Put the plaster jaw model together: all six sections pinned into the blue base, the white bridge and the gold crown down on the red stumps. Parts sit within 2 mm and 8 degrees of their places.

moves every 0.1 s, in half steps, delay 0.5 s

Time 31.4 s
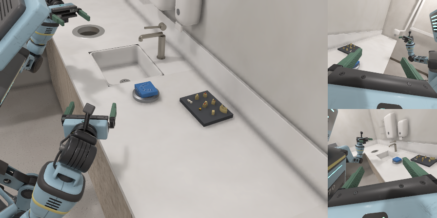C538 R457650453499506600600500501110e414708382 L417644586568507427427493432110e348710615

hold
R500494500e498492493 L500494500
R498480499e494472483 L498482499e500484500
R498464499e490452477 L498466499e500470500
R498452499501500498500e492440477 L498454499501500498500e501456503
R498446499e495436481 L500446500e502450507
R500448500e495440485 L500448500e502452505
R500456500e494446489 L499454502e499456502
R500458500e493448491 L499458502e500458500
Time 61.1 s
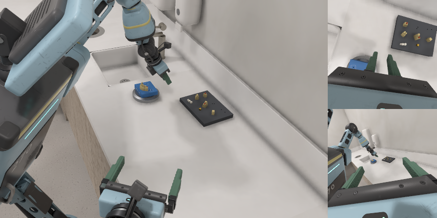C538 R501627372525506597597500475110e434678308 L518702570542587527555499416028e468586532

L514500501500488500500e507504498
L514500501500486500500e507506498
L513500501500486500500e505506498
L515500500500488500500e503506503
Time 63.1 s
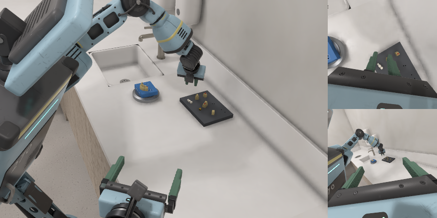C538 R501627372525506597597500475110e434678308 L545705568508588547599499486028e482608536

hold
hold
L501502498
L500504494
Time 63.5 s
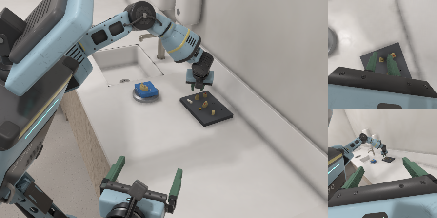C538 R501627373525506597597500475110e433678308 L548712568504588548600499493028e485618537

L501510492
L502516494
L501522498
L500524500
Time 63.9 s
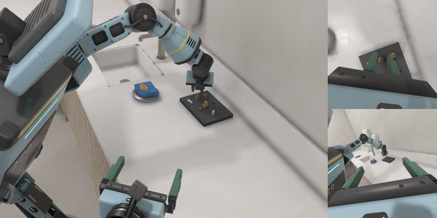C538 R501627373525506597597500475110e433678308 L549712568504588548600499493028e485617537

L500520500500498500500
L501516498
L501510498
hold
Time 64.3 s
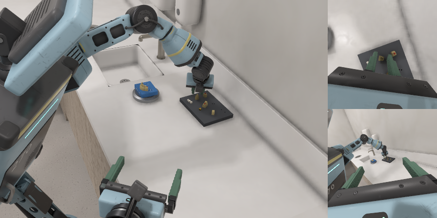C538 R501627372525506597597500475110e433678308 L549715567504588548600499493028e486619536

hold
L500500500500500500472
hold
hold
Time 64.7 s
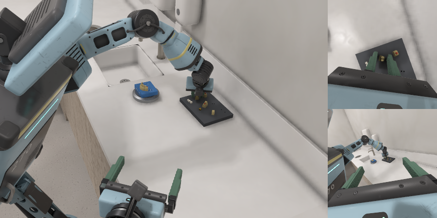C538 R501627372525506597597500475110e434678308 L549719566504588548600499494028e487622535

hold
hold
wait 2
L499496502
L499492502
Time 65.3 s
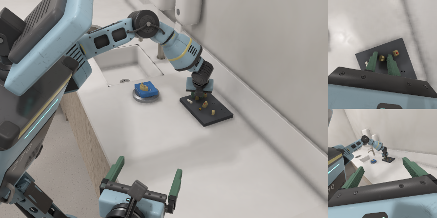C538 R501627372525506597597500475110e434678308 L549719566504588548600499494015e488622535

L500486500
L500484500
L500482500
L500484500
L500490500
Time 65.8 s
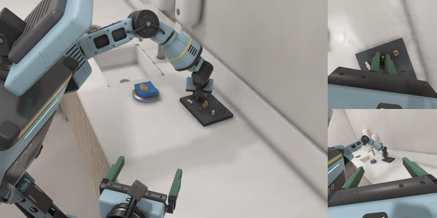C538 R501627372525506597597500475110e433678308 L549718567504588548600499494015e487622535

L500496500
hold
hold
L498484499
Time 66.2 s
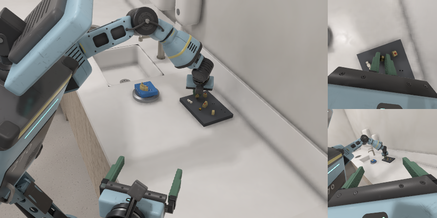C538 R501627372525506597597500475110e434678308 L549715567504588548600499494015e486619536

L496464500500502500500
L481444503500508500500e467450517
L463432507500516500500e448434529
L439434512499522502500e426428540
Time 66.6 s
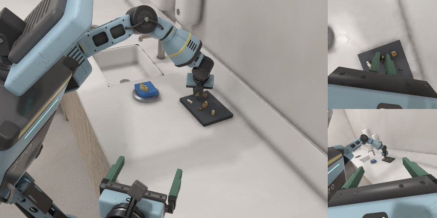C538 R501627373525506597597500475110e434678308 L549714567504588548600499494015e486619536

L419450515499524502500e411434545
L409466518500526500500e405442544
L405480518500526500500e406450536
L403490517499526502500e412456526
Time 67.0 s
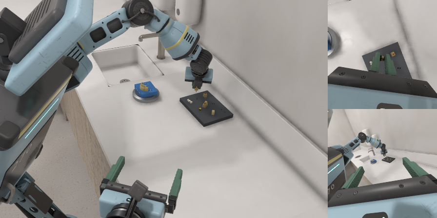C538 R501627372525506597597500475110e434678308 L545702568507587548599498487015e479609540

L400498519499526502500e417460514
L402500519500526500500
L400504519502526501500
L402510519502524501500
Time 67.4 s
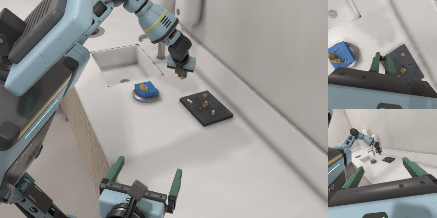C538 R501626373525506597597500475110e434678308 L523694573518587545594498466015e459596550

L406520519499520502500
L433534512499512502500
L461544506
L483544504
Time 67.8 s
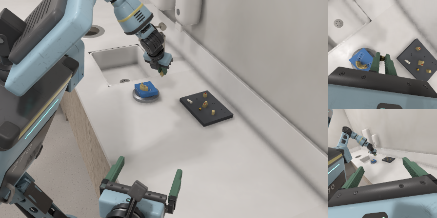C538 R501626372525506597597500475110e434678308 L504694577526587542586499450015e441587552

L497532503500500500500
L500516500
hold
L500500500
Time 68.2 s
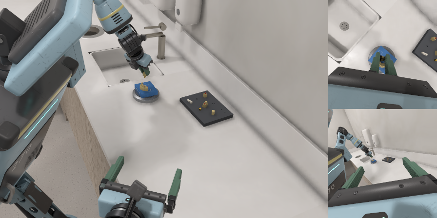C538 R501626372525506597597500475110e434678308 L489701580529587539581499441015e431589556

hold
hold
L500506500
L500510500
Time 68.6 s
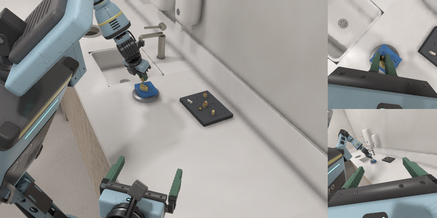C538 R501627373525506597597500475110e434678308 L488705580529587539581499441015e431593559

L502514501
L502514501
L500512500
L500508500
L500508500
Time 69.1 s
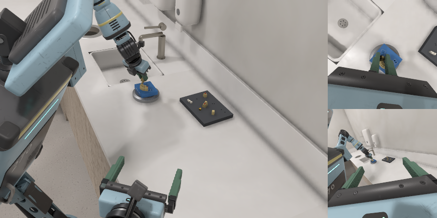C538 R501627372525506597597500475110e434678308 L488707580529587539581499441015e431594560

L500508500
L500508500
L500510500
hold
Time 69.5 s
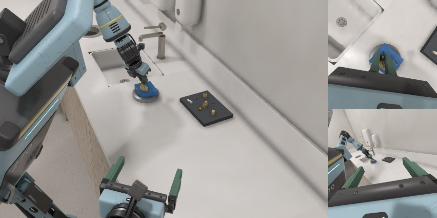C538 R501627372525506597597500475110e434678308 L489709580529587539581499441015e431597561

L500502500
hold
hold
L500504500
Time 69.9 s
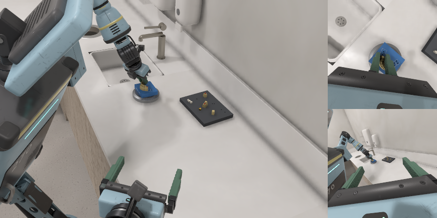C538 R501627372525506597597500475110e434678308 L489711580529587539581499441015e431598562

L500508500
L500510500
L500508500
L500508500
L500508500499500502510
L500508500499500502506
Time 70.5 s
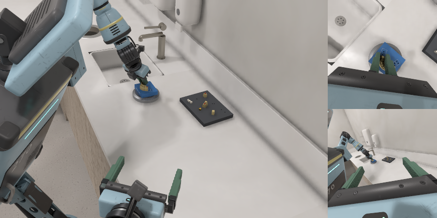C538 R501627372525506597597500475110e434678308 L489712580529587539581499441015e432599563

hold
hold
L498496499
L500484500e493488495
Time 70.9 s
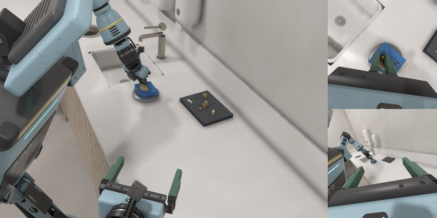C538 R501627372525506597597500475110e434678308 L489712580530587540581499441015e432600563

L503470499
L521458491500504500500
L542458480500508500507
L565470467500518500500
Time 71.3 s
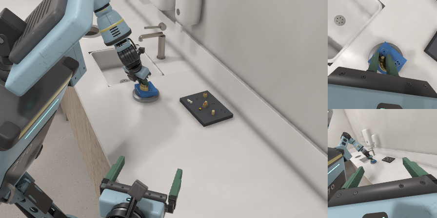C538 R501627372525506597597500475110e434678308 L489713580529587539581499441021e432600563

L580482461500528500500
L587490459500534500500e538508496
L588494457500536500500e540514497
L586496457500536500500e545514494
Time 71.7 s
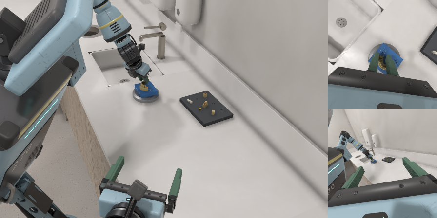C538 R501626372525506597597500475110e434678308 L493705578530587538579499439022e433594560

L583498458500534500500
L585500458498536499500
L584502456498536499500
L583500458501536498500
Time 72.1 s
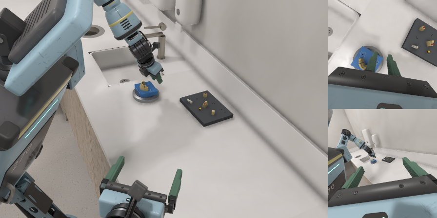C538 R501627373525506597597500475110e434678308 L509702570537587532565500424028e442595558

L583498458501536498500e556512473
L583498458500536500500e546528488
L583502458500536500500e530550510
L583506458500536500500e527566519
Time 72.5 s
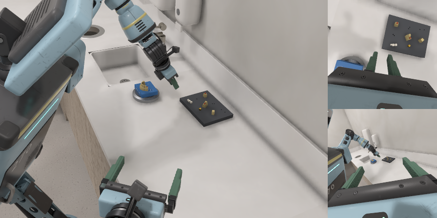C538 R501627373525506597597500475110e433678308 L527702560544587520542500409028e454597554

L578512460500534500500e532570513
L574522465500528500500e540562497
L562536469500520500500
L540538479501512498500
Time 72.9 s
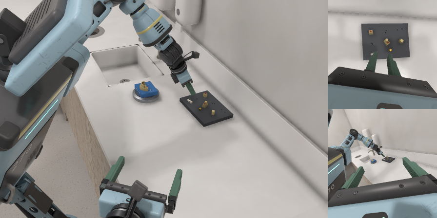C538 R501626372525506597597500475110e434678308 L548702548548587507513500401028e464604551

L518534492
L505518498
hold
hold
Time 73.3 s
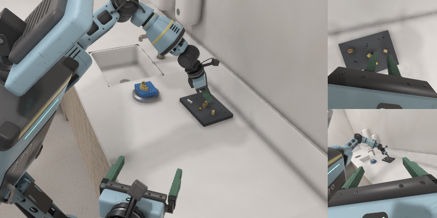C538 R501626373525506597597500475110e434678308 L563706540548587497494500400028e473618551

hold
L500510500500502500500
L497520501
L497526501
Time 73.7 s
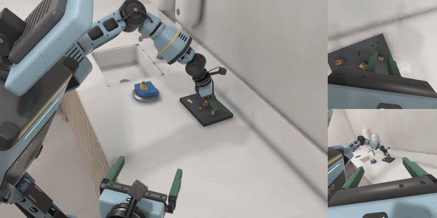C538 R501627373525506597597500475110e434678308 L566711538549587495491500400028e476621549

L500526500
L500522500e504518501
L500516500e498516506
hold
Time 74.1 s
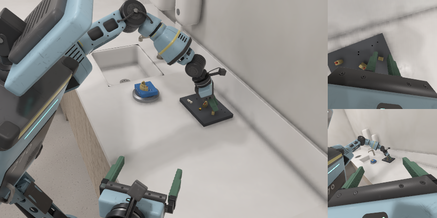C538 R501627373525506597597500475110e434678308 L566714538549587495490500401028e476622549

L500502500
L500504500
hold
hold
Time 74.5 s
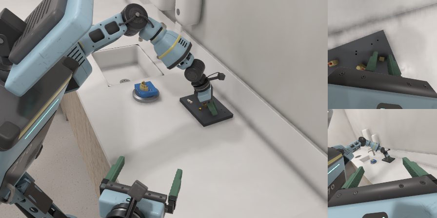C538 R501626373525506597597500475110e434678308 L566718538549587495490500401028e477626549

L500500500500500500472
hold
hold
hold
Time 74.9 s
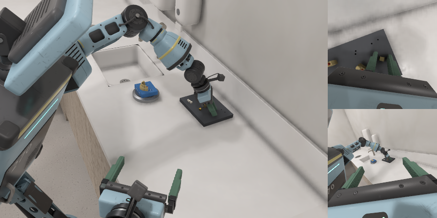C538 R501627372525506597597500475110e433678308 L566719538549587495490500401028e477626549

hold
L500496500
L500492500
L499486502
L497484501
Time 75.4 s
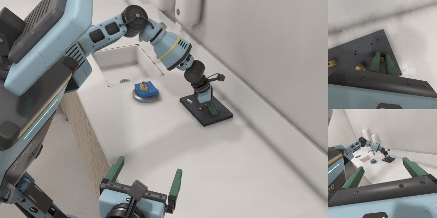C538 R501627372525506597597500475110e433678308 L566719538549587495490500401015e477626549

L498482499
L501484498
L500490500
hold
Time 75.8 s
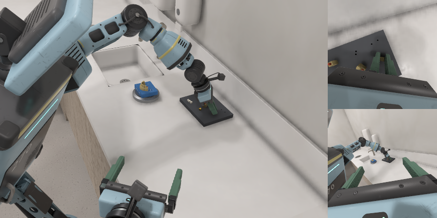C538 R501627372525506597597500475110e433678308 L566717538549587495490500401015e477625550

hold
hold
L500484500
L495464502
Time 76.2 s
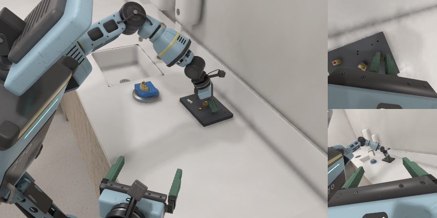C538 R501627372525506597597500475110e433678308 L566714538549587495490500401015e475624550

L480442507500498500500
L464432516499496502500
L448440522499494502500
L438458527500492500500
L438472527500492500500
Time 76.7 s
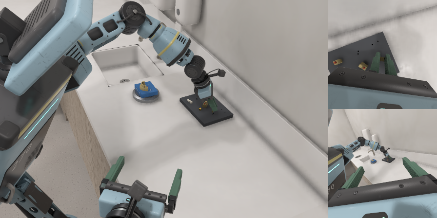C538 R501627372525506597597500475110e433678308 L566711538549587495490500401015e473622552

L441484524e435508534
L444490521499496502500e448486518
L442492522501494503500e455458504
L431494528502492501500e452440496
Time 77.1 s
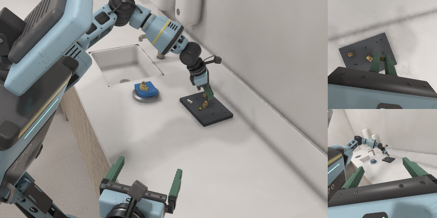C538 R501627372525506597597500475110e433678308 L557698543549587497493500400015e459618561

L420496535500492500500e447436492
L411500540500492500500e438444493
L406500542499490502500
L404502542499490502500
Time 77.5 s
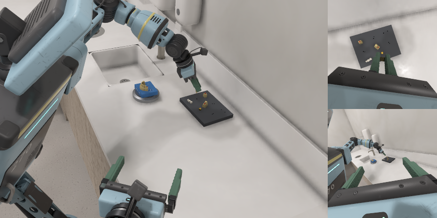C538 R501627373525506597597500475110e434678308 L544695548549587499498500400015e447615566

L403504543499492502500
L404510542499492502500
L407518539502492501500
L427530531502494501500
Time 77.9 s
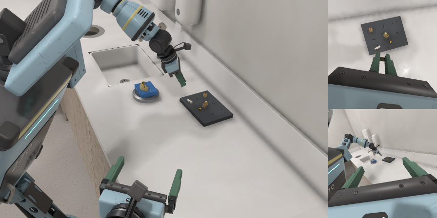C538 R501627373525506597597500475110e434678308 L524694558550587502505500400015e434602564

L456542519e493512508
L482544508e496530520
L495536502e494534521
L499522502e494524515
